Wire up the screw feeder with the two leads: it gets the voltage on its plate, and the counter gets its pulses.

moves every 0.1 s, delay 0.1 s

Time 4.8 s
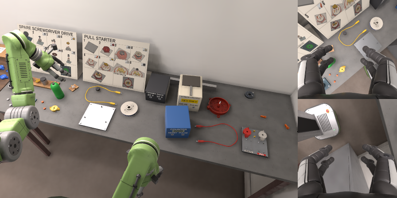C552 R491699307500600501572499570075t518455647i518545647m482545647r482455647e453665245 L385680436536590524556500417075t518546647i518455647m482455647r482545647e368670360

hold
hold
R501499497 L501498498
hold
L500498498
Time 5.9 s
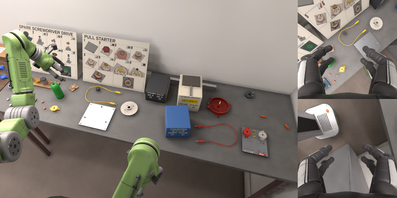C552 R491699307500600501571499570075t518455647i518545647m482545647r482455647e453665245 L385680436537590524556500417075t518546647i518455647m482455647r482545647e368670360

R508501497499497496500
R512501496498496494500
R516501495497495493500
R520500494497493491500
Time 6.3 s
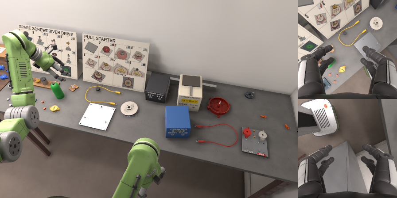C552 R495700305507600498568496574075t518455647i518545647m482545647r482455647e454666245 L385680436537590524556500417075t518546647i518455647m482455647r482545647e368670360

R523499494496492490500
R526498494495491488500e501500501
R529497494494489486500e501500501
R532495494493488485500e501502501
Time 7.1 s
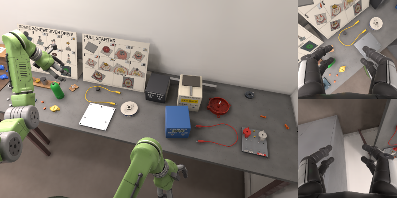C552 R525694301550585488534494594075t518455647i518545647m482545647r482455647e455667247 L385680436537590524556500417075t518546647i518455647m482455647r482545647e368670360

R540477501487483478500e502504503
R539473504485482477500e502504502
R538468508483482477500
R535464512482481476500
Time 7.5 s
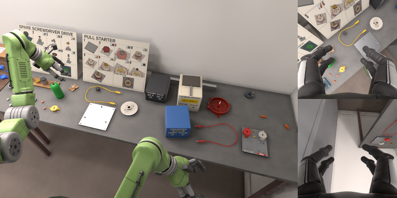C552 R540684302574566487512507599075t518455647i518545647m482545647r482455647e456669249 L385680436537590524556500417075t518546647i518455647m482455647r482545647e368670360

R532461516480480474500
R528458520478480473500
R522455525477481473500
R515454531476480472500
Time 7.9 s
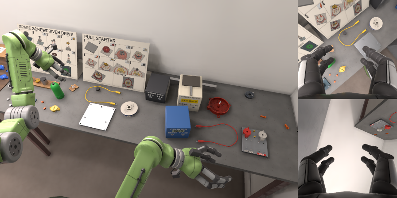C552 R554666310595531496492538592075t518455647i518545647m482545647r482455647e457671251 L385680436536590524556500417075t518546647i518455647m482455647r482545647e368670360

R509454536475480471500
R502455540474481470500
R494459544473481470500
R486465548472481469500
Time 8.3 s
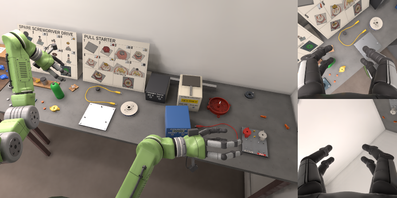C552 R558645327598493518493574567075t518455647i518545647m482545647r482455647e458673253 L385680436536590524556500417075t518546647i518455647m482455647r482545647e368670360

R480472550474481469500
R475480551476480471500
R471488551478479473500
R469496549481477476500
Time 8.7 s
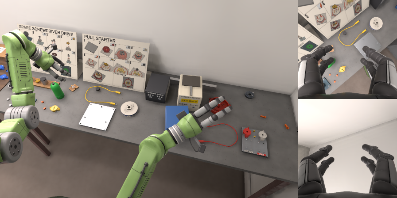C552 R549634351580468551515593535075t518455647i518545647m482545647r482455647e460675256 L385680436536590524556500417075t518546647i518455647m482455647r482545647e368670360

R468503545485476480500
R466509541488475483500
R466511536490473486500
R466513531492472489500
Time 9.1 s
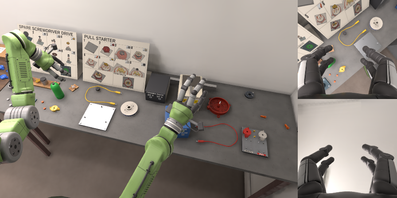C552 R534635371547464580532592523075t518455647i518545647m482545647r482455647e463678260 L385680436536590524556500417075t518546647i518455647m482455647r482545647e368670360

R465515524493472490500
R464515518494473491500
R465515512494473491500
R466515506494473491500
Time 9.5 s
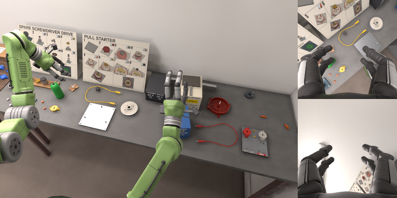C552 R516643383502470595536589528075t518455647i518545647m482545647r482455647e468680265 L385680436536590524556500417075t518546647i518455647m482455647r482545647e368670360

R469517500494474490500
R471517495495475489500
R474518491495477489500
R478519487495478489500
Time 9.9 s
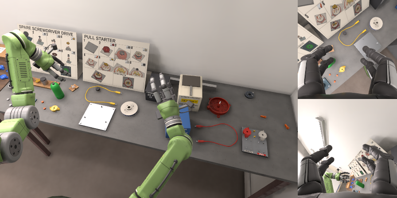C552 R502651382465480592539586534075t518455647i518545647m482545647r482455647e473680269 L385680436536590524556500417075t518546647i518455647m482455647r482545647e368670359

R482521484495478488500
R485522481496479487500
R490522480496481486500
R494522479496483486500
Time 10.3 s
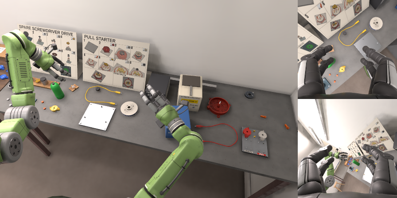C552 R494661375438495578544581540075t518455647i518545647m482545647r482455647e479678273 L385680436537590524556500417075t518546647i518455647m482455647r482545647e368670359

R499522479497485484500
R504523479499486482500
R510524480500488478500
R517524482501489473500
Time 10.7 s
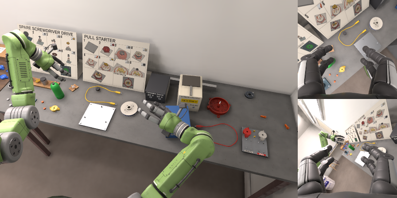C552 R496672366425515565556568548075t518455647i518545647m482545647r482455647e485676276 L385680436537590524556500417075t518546647i518455647m482455647r482545647e368670359

R527523483504490466500
R535518485507491461500
R536510487508492462500
R533504489507493467500
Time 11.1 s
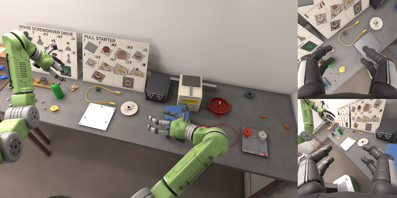C552 R507680360433545559574533559075t518455647i518545647m482545647r482455647e491672278 L385680436536590524556500417075t518546647i518455647m482455647r482545647e368670359

R528500490506494472500
R525497491504495476500e506491501
R522495492503495479500e505489501
R520495492503495481500e503490500
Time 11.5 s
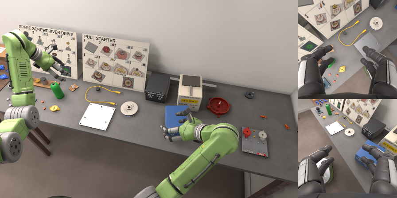C552 R521680356452566557573495568075t518455647i518545647m482545647r482455647e494668278 L385680436536590524556500417075t518546647i518455647m482455647r482545647e368669359

R517495493502496484500e502491500 Le500501501
R514495493501497487500e502493500
R512496494501497489500e501494500 Le500501501
R510496495501498491500
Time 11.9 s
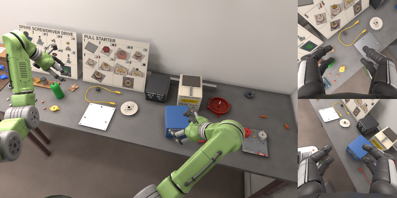C552 R528679354462573556567480571075t518455647i518545647m482545647r482455647e494665278 L385680436537590524556500417075t518546647i518455647m482455647r482545647e368670359

R507496496500498494500
R504497496500499496500
hold
hold
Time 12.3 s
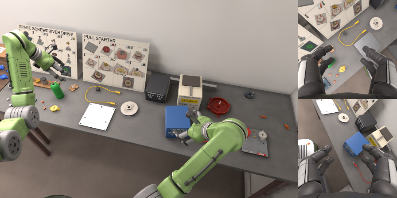C552 R531678352467576556564474573075t518455647i518545647m482545647r482455647e495665277 L385680436536590524556500417075t518546647i518455647m482455647r482545647e368670359

hold
hold
B501499500
B505494503
B512485509
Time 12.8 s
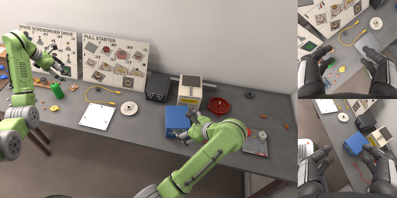C552 R531678353467576556564474573075t518455647i518545647m482545647r482455647e496665278 L385680436537590524556500417075t518546647i518455647m482455647r482545647e369670360

B521474515
B529465520
B535458523
B538454525
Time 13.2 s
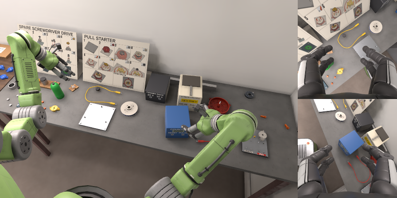C552 R544678362464576554560474576075t518455647i518545647m482545647r482455647e513665286 L394680437535590526561500420075t518546647i518455647m482455647r482545647e382670360

B539454526
B537456525
B533461523
B527468519
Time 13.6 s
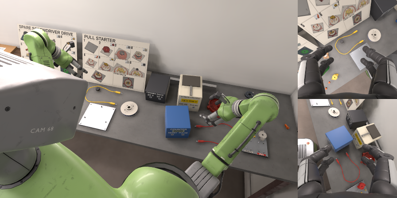C552 R562678376460576551554474580075t518455647i518545647m482545647r482455647e535665297 L406680440533590529566500425075t518546647i518455647m482455647r482545647e399670362

B519477513
B510487507
hold
hold
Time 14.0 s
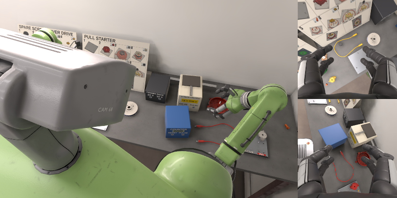C552 R567679381458576550552475582075t518455647i518545647m482545647r482455647e542665301 L410680441532590530568500427075t518546647i518455647m482455647r482545647e405670362

hold
hold
hold
L504499500500500501500
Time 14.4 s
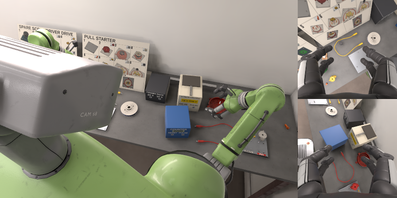C552 R565678381459576550551474582075t518455647i518545647m482545647r482455647e542665302 L408680441532590530568500427075t518546647i518455647m482455647r482545647e405670363

hold
hold
hold
hold
